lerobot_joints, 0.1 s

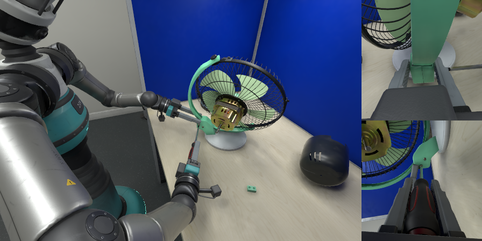R joints 74 62 -125 98 -129 -45 117, 422 -118 76, 50 86 -5, -23 7 -97, 30. L joints 18 33 -40 118 7 -43 32, 495 37 90, 84 -42 -35, -45 -89 0, 38. Torso joints 157. Camera 256 -515 507, 22 78 -58, 95 -30 -3
{"right_j1.pos": 74.0, "right_j2.pos": 62.1, "right_j3.pos": -124.9, "right_j4.pos": 97.7, "right_j5.pos": -128.7, "right_j6.pos": -45.0, "right_j7.pos": 117.0, "right_grip.pos": 37, "left_j1.pos": 18.1, "left_j2.pos": 33.0, "left_j3.pos": -39.9, "left_j4.pos": 117.6, "left_j5.pos": 6.6, "left_j6.pos": -43.4, "left_j7.pos": 32.5, "left_grip.pos": 48, "t1.pos": 157.1}

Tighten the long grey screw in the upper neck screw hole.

{"right_j1.pos": 69.0, "right_j2.pos": 62.7, "right_j3.pos": -119.1, "right_j4.pos": 96.7, "right_j5.pos": -131.5, "right_j6.pos": -45.6, "right_j7.pos": 91.4, "right_grip.pos": 0, "left_j1.pos": 18.2, "left_j2.pos": 33.2, "left_j3.pos": -40.2, "left_j4.pos": 117.7, "left_j5.pos": 7.1, "left_j6.pos": -42.8, "left_j7.pos": 32.2, "left_grip.pos": 33, "t1.pos": 157.2}
